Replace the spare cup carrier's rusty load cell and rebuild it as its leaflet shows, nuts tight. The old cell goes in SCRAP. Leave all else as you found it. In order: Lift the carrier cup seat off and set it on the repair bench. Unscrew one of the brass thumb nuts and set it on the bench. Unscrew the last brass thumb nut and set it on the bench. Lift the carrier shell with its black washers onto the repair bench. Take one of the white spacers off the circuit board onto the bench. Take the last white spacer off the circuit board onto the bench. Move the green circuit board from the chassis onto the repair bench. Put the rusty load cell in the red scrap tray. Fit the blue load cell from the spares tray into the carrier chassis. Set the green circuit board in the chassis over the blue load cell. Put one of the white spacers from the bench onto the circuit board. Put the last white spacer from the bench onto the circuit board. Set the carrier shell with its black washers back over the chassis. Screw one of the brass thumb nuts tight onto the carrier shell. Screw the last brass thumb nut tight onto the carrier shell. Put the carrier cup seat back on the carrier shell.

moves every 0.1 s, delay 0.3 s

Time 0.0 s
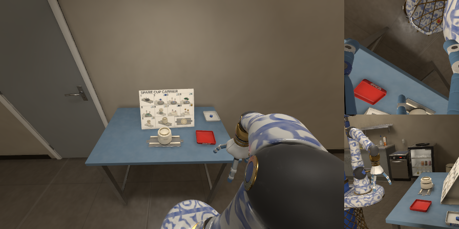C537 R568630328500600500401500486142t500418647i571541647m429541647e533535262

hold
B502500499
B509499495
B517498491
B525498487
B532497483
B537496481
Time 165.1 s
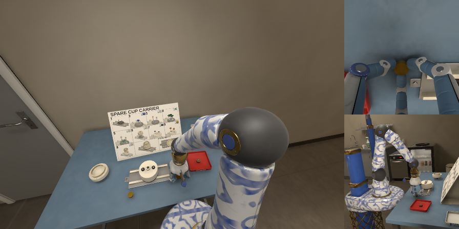C537 R508664330500600500406500534021t500481646i516509645m484509645e532538284

Rt500509496m510494495
Rt500509496i489493495m511493495
R500497500i488492494m512493494
R499494500500497500500t500509496
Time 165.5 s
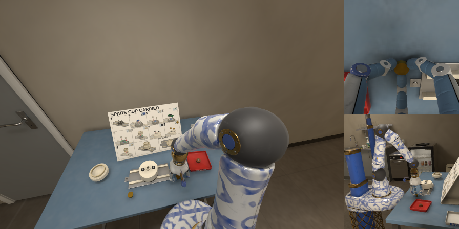C537 R508664330500600500406500534021t500482646i516509646m484509646e532538284

R496486501501481500500t500510496
R492479502501463500500t500510495i487492493
R486479502500454500500t500511495i486492492m513492493
R480483503499452500500i486491492m514492493
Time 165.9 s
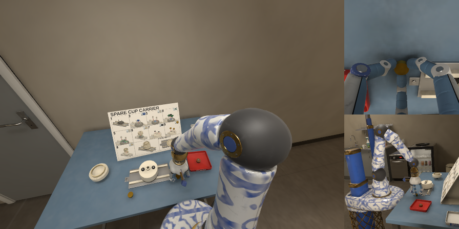C537 R508662330500600500404500528020t500482646i516509646m485509646e532538283

R476484504500451499500
R476485504500451500500
R476485504500451500500
R477485504500452500500e502501507
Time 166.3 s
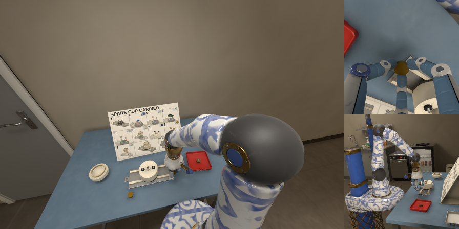C537 R501654331500600500408500460020t500482646i516509646m485509645e531536278

R476485504500451500500
R476486504500451500500
R475486504500451500500
R476488504500453500500
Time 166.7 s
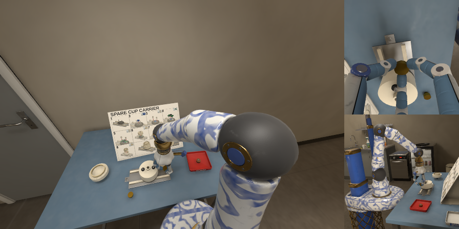C537 R491648332500600500453500412020t500482646i516509646m485509646e531537279

R479496504500455501500
R483504503500460501500
R491506502500477500500
R498505500500493500500
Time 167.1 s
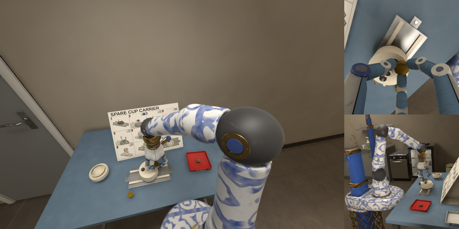C537 R479641334500600500534500406020t500482646i516509646m485509646e531538285

R500503499
hold
hold
hold
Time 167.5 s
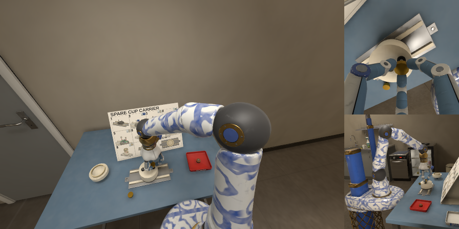C537 R476644335500600500560500420020t500482646i516509646m485509646e532540292

hold
hold
R500501500
R500503500
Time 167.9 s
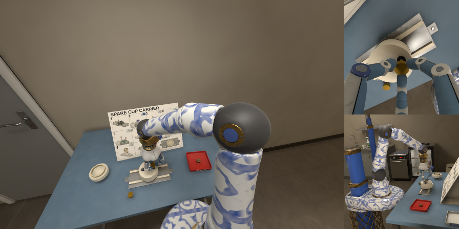C537 R476644335500600500560500420020t500482646i516509646m485509646e532540292

R500504501
R500504501
R500503500
R500500500
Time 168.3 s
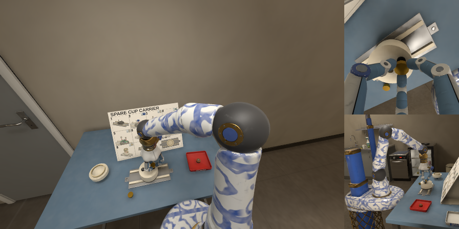C537 R476645335500600500560500420020t500482646i516509646m485509646e532541293

hold
R500500500
hold
hold
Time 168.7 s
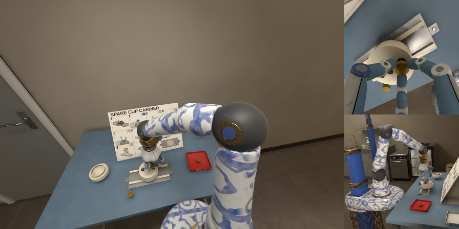C537 R476646335500600500559500420020t500482646i516509646m485509646e532541293

hold
R500500500500523500500m513491493
R500500500500547500500t500513493i484491491m515490491
R500500500500555500500i483491491
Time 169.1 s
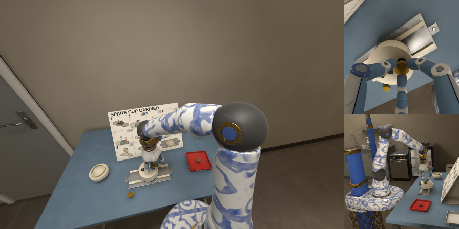C537 R476646335500600500560500420020t500482646i516509646m485509646e532541293

R500500500500554500500t500514493
R500500500500555501500
R500500500500555501500
R500500500500555500500
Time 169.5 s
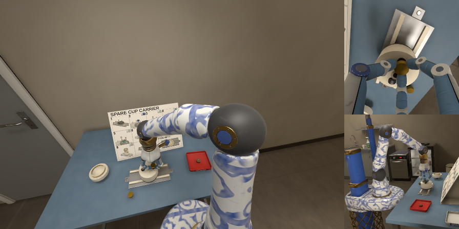C537 R476646335500600500496500400020t500482645i516509646m485509645e529540291

R500500500499555500500
R500500500499555500500
R500500500500555500500
R500500500500555500500
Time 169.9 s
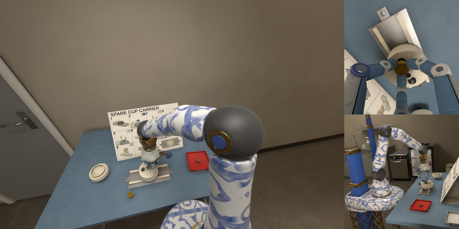C537 R476646335500600500422500437020t500482646i516509646m485509645e527539288

R500500500500555500500
R500500500500555500500
R500500500500555500500
R501500500500555500500
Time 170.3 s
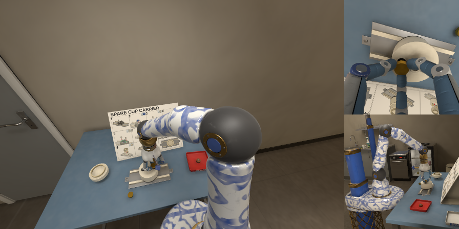C537 R476646335500600500401500517020t500482645i516509646m485509645e525539287

R501500500500555501500
R500500500500555501500
R500500500500555500500
R500500500500555500500
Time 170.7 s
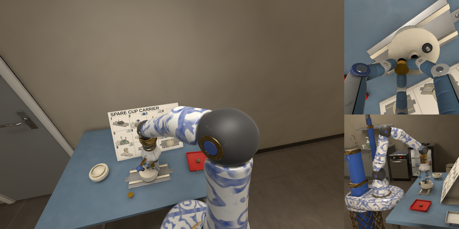C537 R476646335500600500448500585020t500482645i516509646m485509645e523539285

R500500500500555500500
R500500500500555500500
R500500500500555500500
R500500500500555500500
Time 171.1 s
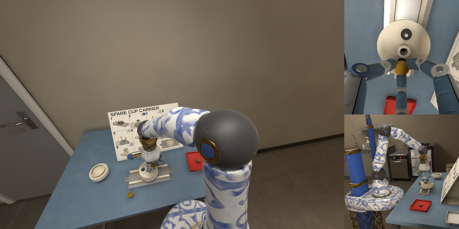C537 R476646335500600500530500595020t500482645i516509646m485509645e522539284

R500500500500555500500
R500500500500555500500
R500500500500556500500t500510495i487492493m512492493
R500499500500555500500t500503499i495497498m504497498
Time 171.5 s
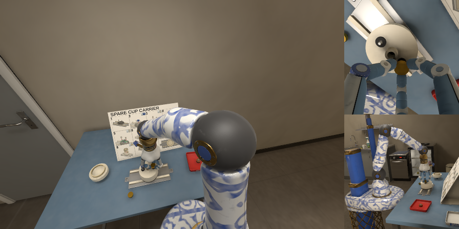C537 R476646335500600500591500541020t500482645i516509646m485509645e520539283

R500499500500551500500t500499500i501500500m499500500
R500499500500532500500t500499500i501501500m499501500
R500500500500510500500t500499500i501501500m499501500
Rt500498500i501501500m498501500
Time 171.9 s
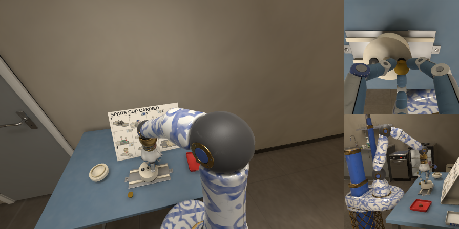C537 R476646335500600500591500459021t500481646i516509646m484509646e519539282

R500500500500500500500t500497500i502502500m497501500
hold
Rt500498500i502502500m498501500
R501500500500491500500t500498500i502501500m498501500
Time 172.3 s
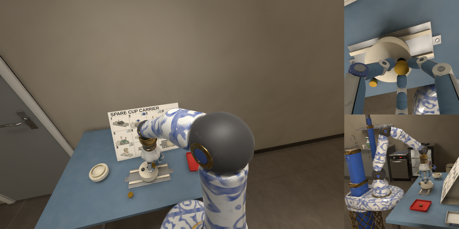C537 R476646335500600500582500443026t500479646i518510646m482510646e519539282

R501500500500470500500i502501500m498501500
R500499500501453500500
R499499499501447500500t500499500
R500500499500447500500
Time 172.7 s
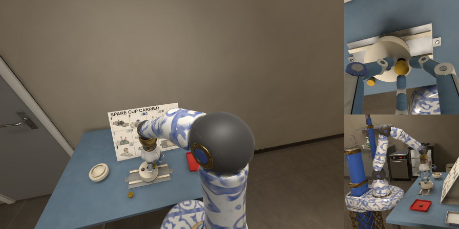C537 R476646335500600500588500453032t500476646i520512646m480512646e519539282

R500500500500447500500
R500500501500447500500
R501500500500446500500
R500500500500446500500
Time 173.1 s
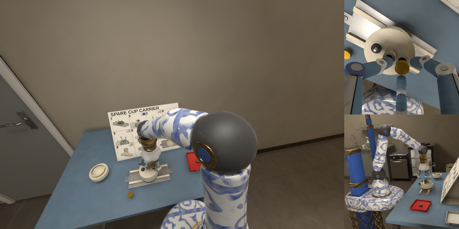C537 R476646335500600500595500531034t500475646i521513646m478512646e520538282

R500499500500446500500
R500500500500446499500
R500500500500447499500
R500500500500447500500
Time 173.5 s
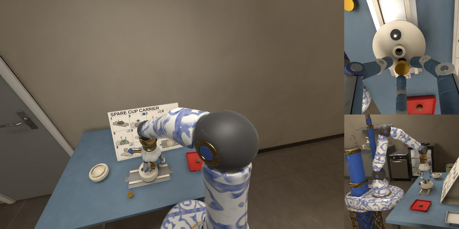C537 R476646335500600500541500591034t500475646i521513646m478512646e521538283

R500499500500446500500e506500504
R500499500500446500500
R500500501500446500500
R500500500500446500500
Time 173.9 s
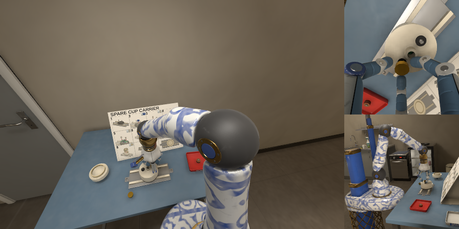C537 R476646335500600500460500592034t500475646i521513646m478512646e522539284

R500500500500446500500
R501500500500447499500
R500500500500447499500
R500500500500446500500
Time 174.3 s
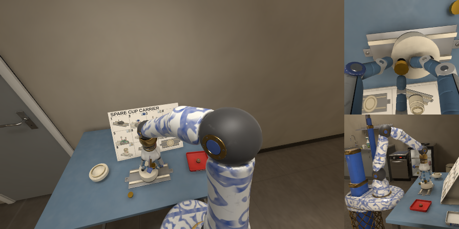C537 R476646335500600500405500532034t500475646i521513646m478512646e524539286

R500500500500446500500
R500500500500446500500
R500499500500446500500
R500499500500447500500
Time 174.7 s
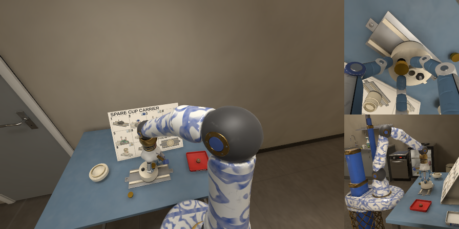C537 R476646335500600500412500452034t500475646i521513646m478512646e525539287

R500500500500446500500
R500500500500446500500t500503500i497498500m503499500
R500500500500446500500t500509500i492495500m508496500e509502507
R501500500500455500500i493496500
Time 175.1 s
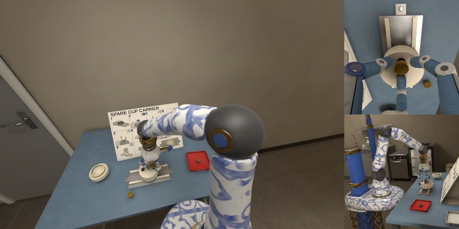C537 R476646335500600500476500403034t500475646i521513646m478512646e527539289

R501500500500477500500t500503499i495497498m504497498
R500500499501494500500t500507496i490494494m511494494
Rt500513493i484490490m518491490
R500499500500500500500
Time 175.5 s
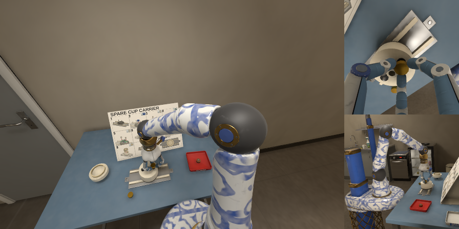C537 R476646335500600499545499411023t500481647i516510647m483510647e530540292

Rt500510496i489493494m512494494
Rt500508497i490493495m511495495
hold
R500499500500502500500
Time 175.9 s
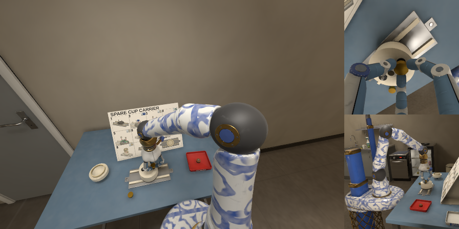C537 R476646335500600500547500412020t500481645i515509645m484508645e531540292

R500499500500519500500
R500499500500540500500
R500499500500551500500t500510495i488492493m512493493
R500499500500553500500t500512494i485492492m514491492
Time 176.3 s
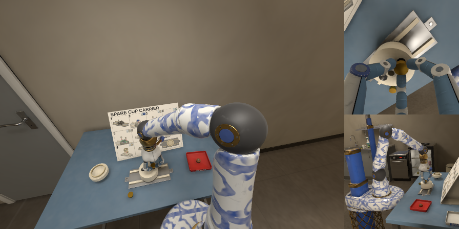C537 R476646335500600500543500410021t500481646i516509646m484509646e531540292

R500499500500554501500t500513494i484491491m515490491
R501499500500554501500
R501499500500554500500
R500499500500553500500
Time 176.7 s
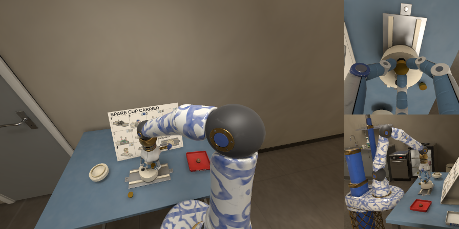C537 R476646335500600500468500405020t500482646i516508646m485509645e528540289

R500499500500554500500
R500499500500554500500
R500499500500554500500
R501499500500554501500
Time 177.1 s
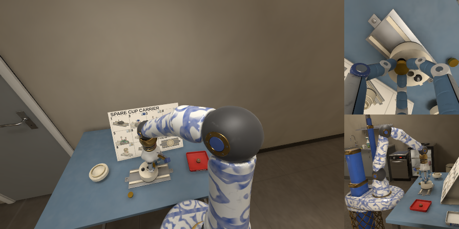C537 R476646335500600500408500460020t500482646i516508646m485509645e526539287

R501499500500554501500
R500499499499553500500
R500499500499554500500
R500499500500554500500
